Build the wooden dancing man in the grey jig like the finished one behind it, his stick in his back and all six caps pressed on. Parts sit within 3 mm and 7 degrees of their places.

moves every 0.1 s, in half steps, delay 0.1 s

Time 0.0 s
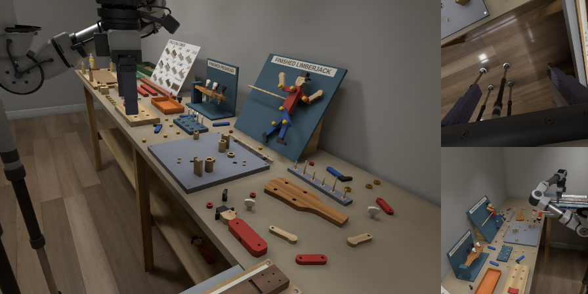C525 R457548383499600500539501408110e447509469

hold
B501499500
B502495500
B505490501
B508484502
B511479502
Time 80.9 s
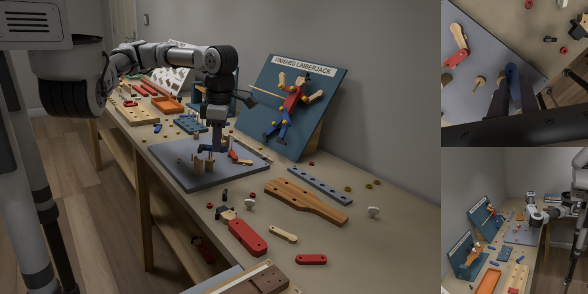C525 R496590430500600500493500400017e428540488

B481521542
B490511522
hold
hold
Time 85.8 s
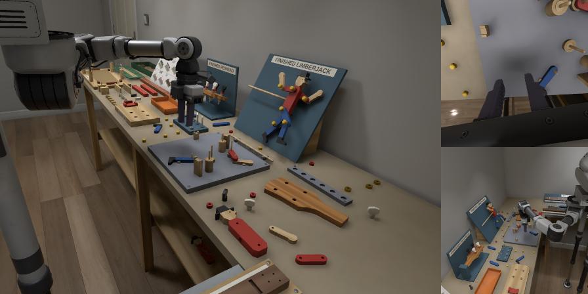C525 R473590472496600494574499433033e388539494

R493500596499416503500
R493500596498416501500
R493500596498416501500
R493500596496416499500
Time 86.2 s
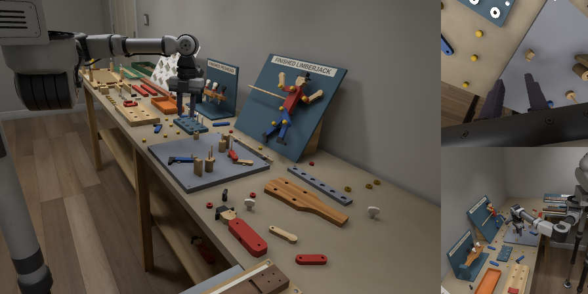C525 R471590492499600490599500485033e383538493

R495498596497416499500
R493500596497416499500
R495498598497416499500
R493500598497416497500
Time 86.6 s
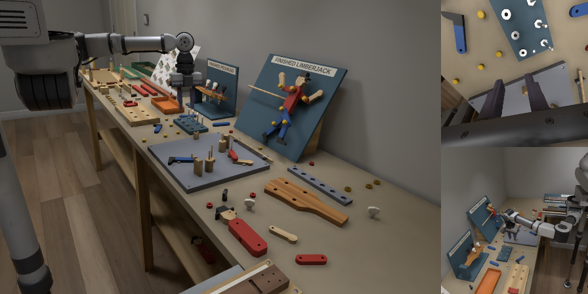C525 R470590511505599489590500543033e381537492

R495500598499416496500
R493500598499416496500
R494498600499416498500
R494498600501416497500
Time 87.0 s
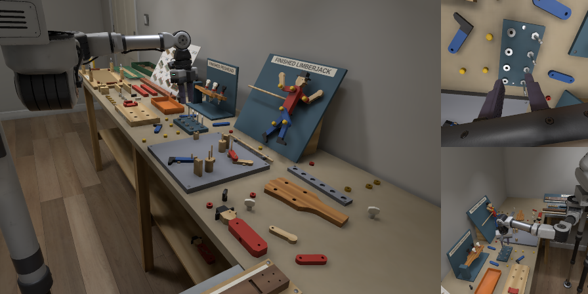C525 R468590531513599492551501586033e382537492

R493502598502416499500
R491514599502416499500
R493532596502420499500
R494564577502438499500
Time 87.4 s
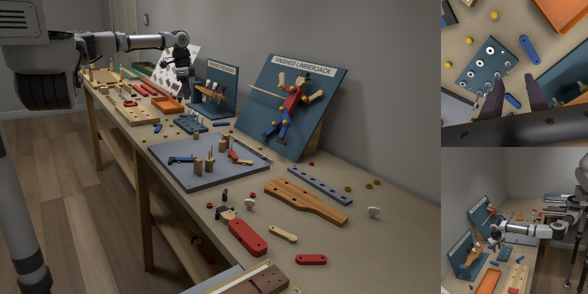C525 R467592551515599500495501600033e387536494

R497584550502460499500
R497580522500480500500
R500554506
R501526502
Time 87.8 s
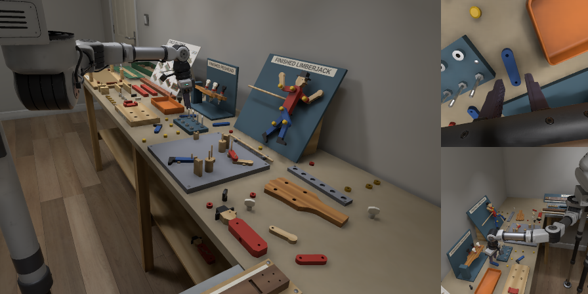C525 R466606559514599504469501595033e392543495

hold
hold
hold
hold
R501514496500496500500
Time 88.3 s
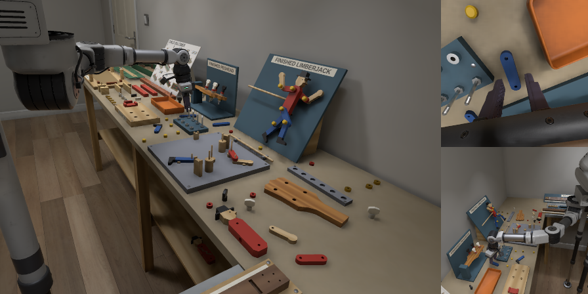C525 R466608560514599504469500595033e392545495

R501528491500494500500
R501538491500494500500
R499532498
R500520500
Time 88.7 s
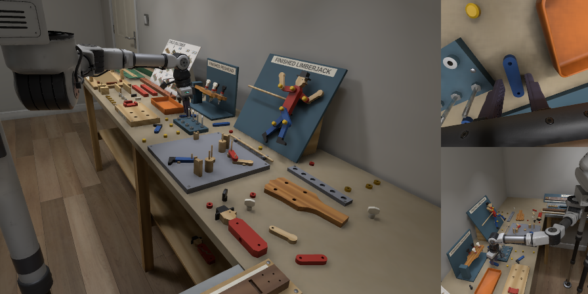C525 R466614558514599505466500594033e391547495

hold
hold
R500500500500500500467
hold
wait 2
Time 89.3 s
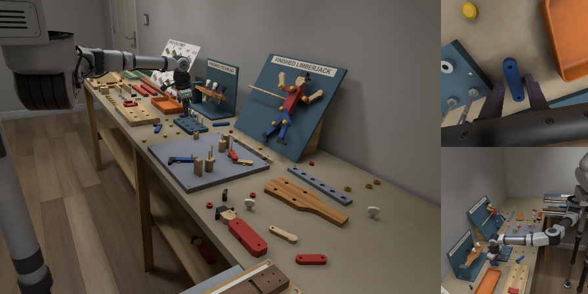C525 R466615558514599505466500594033e392548495

hold
hold
hold
hold
R499484498
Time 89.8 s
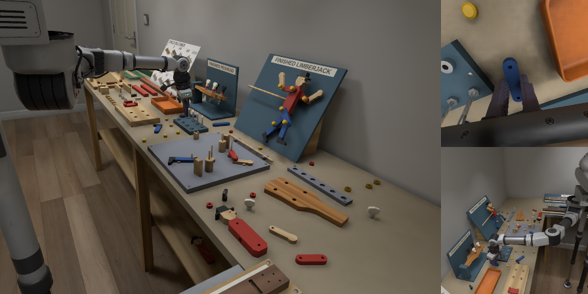C525 R466615558514599505466500594019e392548495

R501464497
R502428489
R506404475
R512396445500502500500
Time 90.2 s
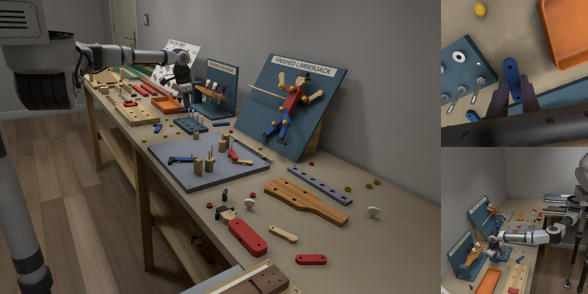C525 R466606557514599505466500594019e391544495

R519412412500506500500
R524444385498508501500
R527472369498506501500
R528494360498506501500
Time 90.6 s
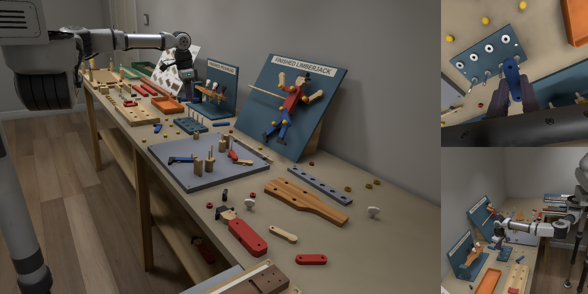C525 R470590539514599505470500595019e384534493

R527500358498508501500e476494492
R527502358497508499500e485496495
R529502359497506499500
R529502359498506501500
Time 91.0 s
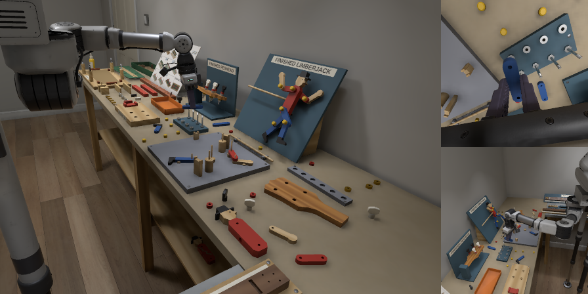C525 R476590511514599504474499597019e379531491

R529502359498508501500
R528502360498508501500
R528502360497508499500
R528502360497506499500
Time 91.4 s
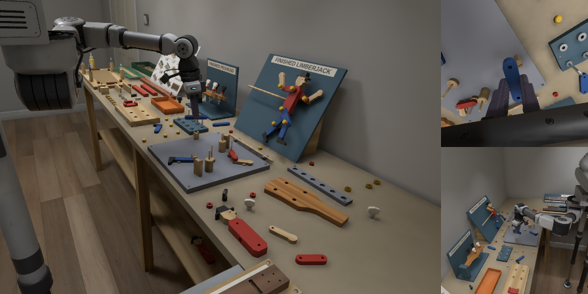C525 R481590483514599504479499598019e383527491

R528502360498506501500
R526506367498506501500
R523510383500506500500
R517518419
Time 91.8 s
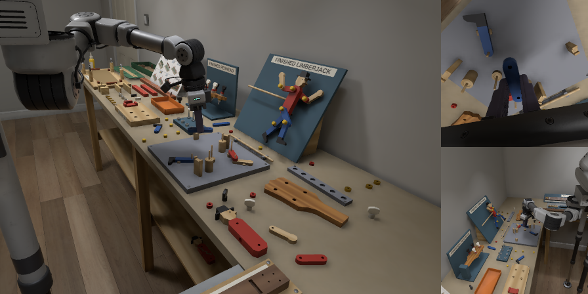C525 R487590456514599503483500598019e395523493

R509522456498504501500
R503516486497502499500
hold
R500500500
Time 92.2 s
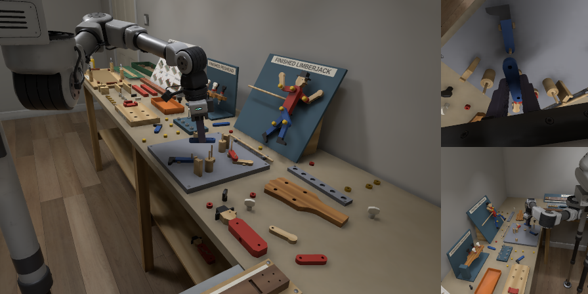C525 R489594448515599502484500599019e404523493

hold
hold
hold
R498510501
R498520501
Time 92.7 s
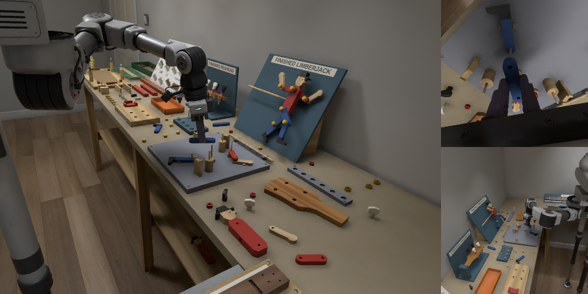C525 R489594448515599502485500599019e404523493

R498528501
R500530500
R500530500
R500532500501500502500
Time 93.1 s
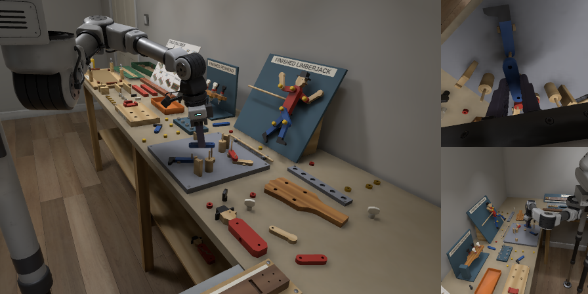C525 R488599448515599502485500599019e404526494

R500530500
R500530500e508520504
R500528500e502524506
R500524500e503516503
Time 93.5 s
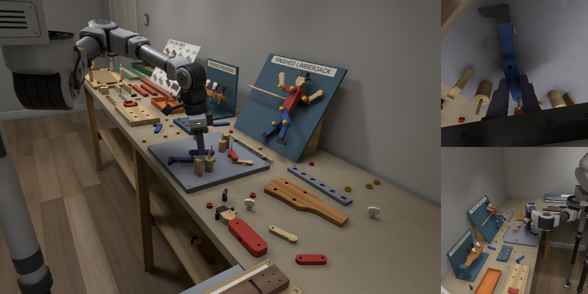C525 R488605448514599502485500599019e406529495

R500514500e501506502
hold
hold
R500500500500500500511
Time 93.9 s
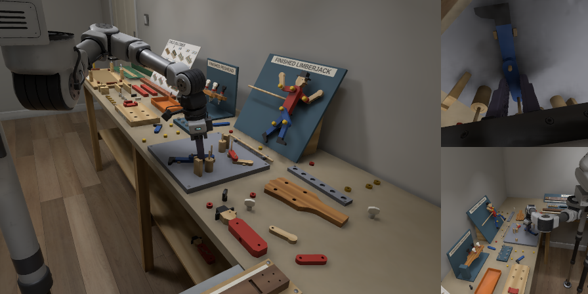C525 R488608448514599502485500599019e406531495

hold
hold
hold
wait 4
R498486501499500503500
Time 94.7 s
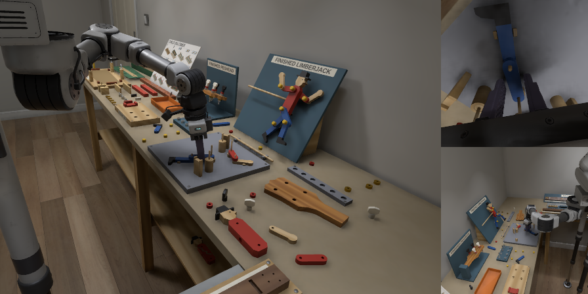C525 R488608448514599502485500599030e406531495

R499470498499502504500
R504442488500506506500
R511424471500512506500
R522424439498524507500
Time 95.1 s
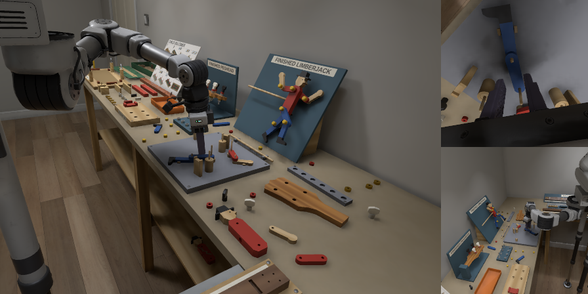C525 R489600447511599502487500599030e407528494

R533442409498536507520
R540468389500546506500
R544488382502550506500
R543498378502552506500
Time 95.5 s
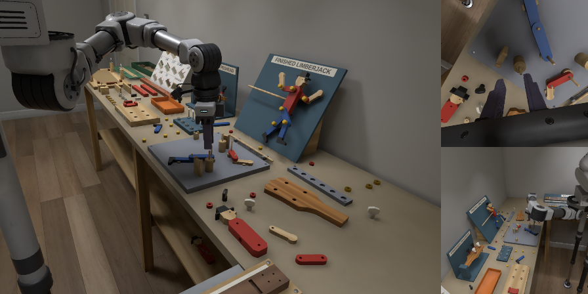C525 R495590428507600499513500599034e423521491

R543500378500552506500
R545500379499552504500
R545500379501552504500
R543500380503552503500
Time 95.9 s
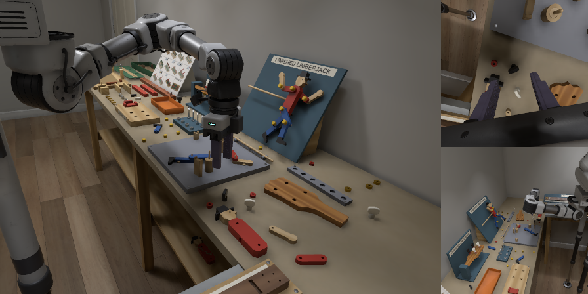C525 R505590404502600498548500588050e450521481

R543502380503550503500
R542516382501548502500
R541534391500546500500
R532558418500536500500
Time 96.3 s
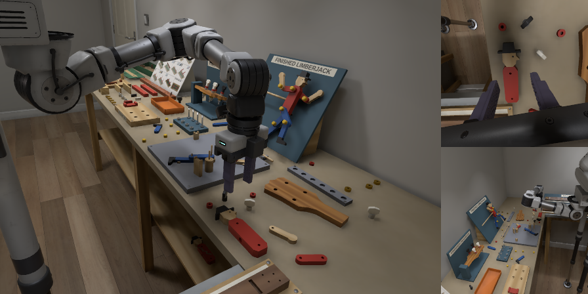C525 R513592380499600500575500566050e472523463

R521574447499524498500
R510568475
R504546492
R500522500500500500500
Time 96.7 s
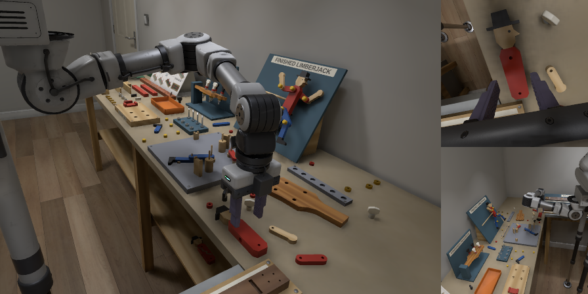C525 R517605371500600500584500554050e482531453

R500508500
hold
hold
hold
R501508502
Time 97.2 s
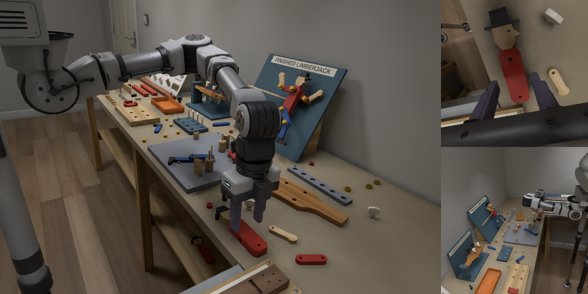C525 R517607370500600500584500554050e483532452

R499518503
R499530504
R499536503
R501534502
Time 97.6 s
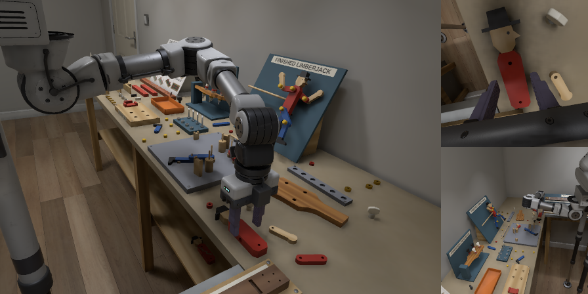C525 R517611371500600500584500554050e483534453

R500526500
R500514500
hold
hold
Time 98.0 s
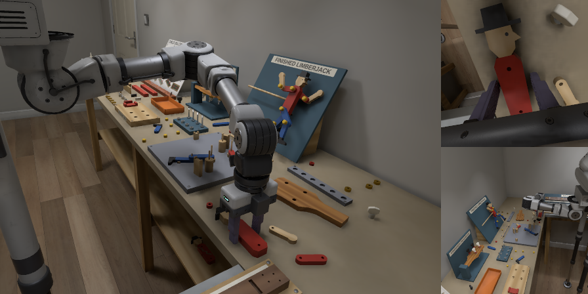C525 R517615371500600500584500554050e484536452

R500500500500500500460
R500500500500500500460
R500500500500500500460
R500500500500500500460
R500500500500500500490
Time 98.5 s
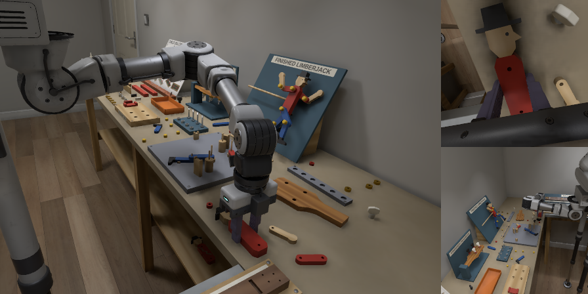C525 R517615371500600500584500554036e484536452

R500500500500500500490
R500500500500500500490
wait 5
R500486500
R501468502
R500438506500502500500e491476510
R498414513500508500500
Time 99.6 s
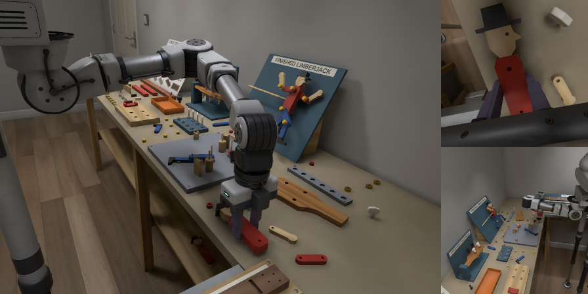C525 R517609372500600500584500554036e483534453

R496400536500520500500
R491404563500534500500
R488432594500548500500
R484464614501560502500
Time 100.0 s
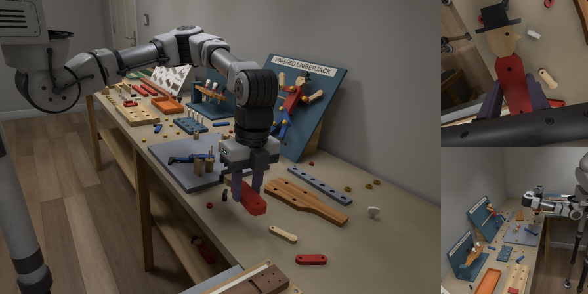C525 R516592380500600500592500539036e477527459

R485488627503566501500
R485498627503568501500
R485500629502570499500
R485502629500570500500
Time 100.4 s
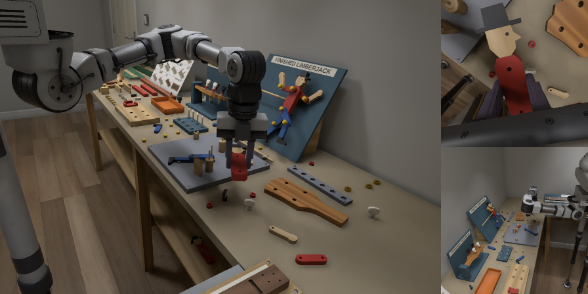C525 R513590405500600500600500495036e461528476

R484502630500570500500
R484500630503570501500
R483500628503570501500
R485502627503568501500
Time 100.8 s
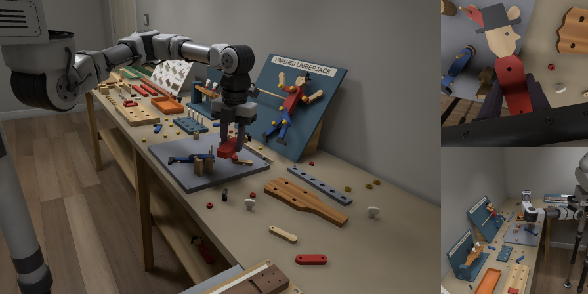C525 R509590431500600499586500449036e442532488

R486506618500564500500
R488512602500556500500
R492520567502536499500
R497524533502518499500e481524507
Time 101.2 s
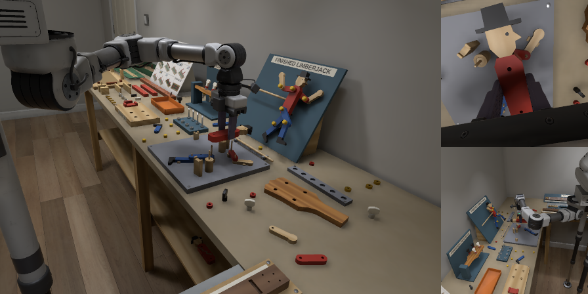C525 R506591453500600499558499419036e427537494

R499518509e498514501
Re500504500
R500500500
hold
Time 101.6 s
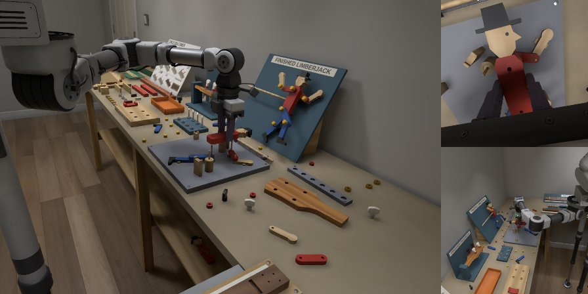C525 R506595456500600499555500416036e425540494

hold
R499510498
R499520498
R499528498
R500532500
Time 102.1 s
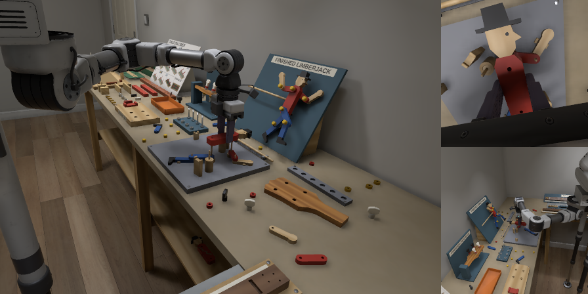C525 R506596455500600500555500416036e425540494

R500532500501502502500
R500530500
R500528500
R498524501
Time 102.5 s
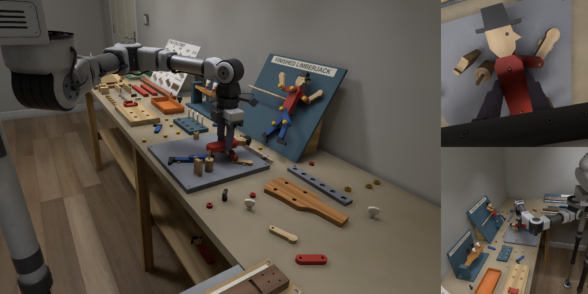C525 R506603455499600500554500416036e425543494

R498516501
hold
hold
hold
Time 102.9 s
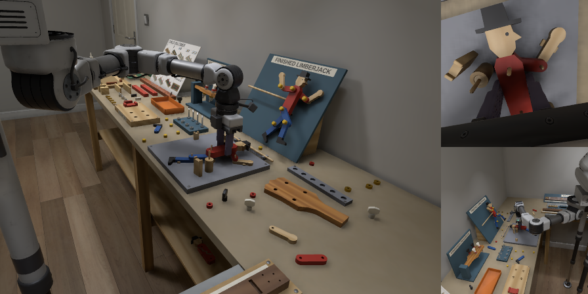C525 R506606455499600500554500416036e425545495

R502498499500500500510
hold
hold
hold
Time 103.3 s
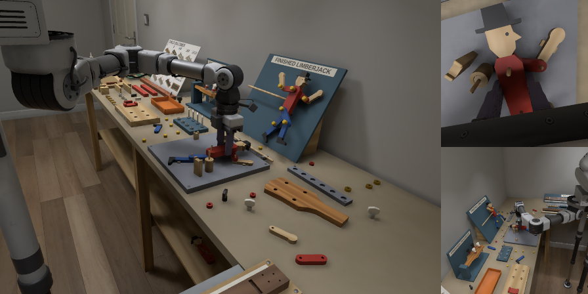C525 R506606455499600500554500416041e425545495

hold
hold
R497486499497500503500
R498466501496496506500
R499436515494482507500
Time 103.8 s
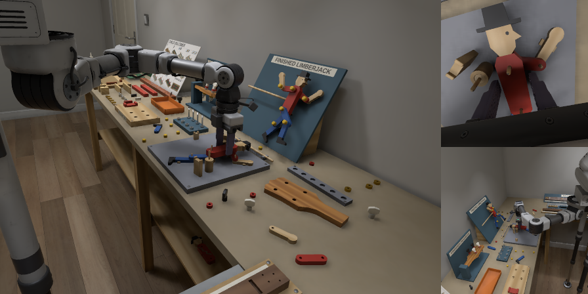C525 R506604455498600498554500416046e425544494

R497418533494464507500
R497432556494442507500
R496460570494426507488
R497486580491416505500
